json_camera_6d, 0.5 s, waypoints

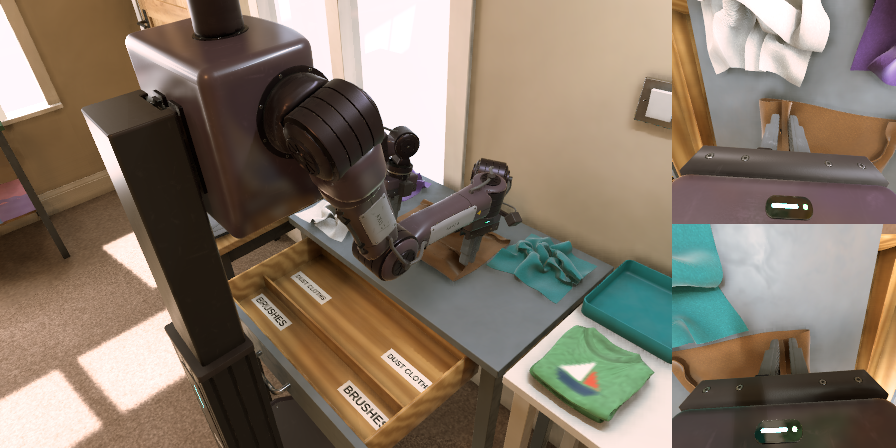R 309 80 1146, -11 88 45, -78 20 -59, 14. L 147 -20 1309, -10 89 45, 79 -21 58, 14. Base. Camera 1613, -10 -80 -59
{"right": {"position": [0.309, 0.080, 1.146], "rotation": [0.612, 0.419, -0.671, -0.783, 0.203, -0.587], "gripper": 0.014}, "left": {"position": [0.147, -0.020, 1.309], "rotation": [-0.610, -0.416, 0.674, 0.785, -0.208, 0.583], "gripper": 0.014}, "base": [0.000, 0.000, 0.000]}

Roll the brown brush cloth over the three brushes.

{"right": {"position": [0.378, 0.003, 1.216], "rotation": [0.611, 0.416, -0.674, -0.781, 0.458, -0.425], "gripper": 0.014}, "left": {"position": [0.265, -0.075, 1.339], "rotation": [-0.616, -0.420, 0.666, 0.778, -0.458, 0.431], "gripper": 0.014}, "base": [0.000, 0.000, 0.000]}
